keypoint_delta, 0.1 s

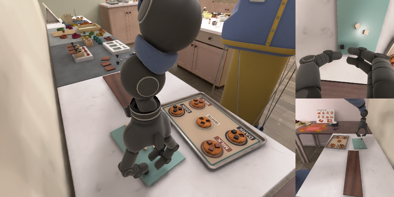R -12 392 247, 1 100 0, 83 -1 56, 12, tips 0 -18 159, 15 17 160, -15 16 160. Camera 1219, -3 58 82, 100 5 0

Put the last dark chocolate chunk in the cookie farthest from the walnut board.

R493509497497500495501500504i500500500m500499500
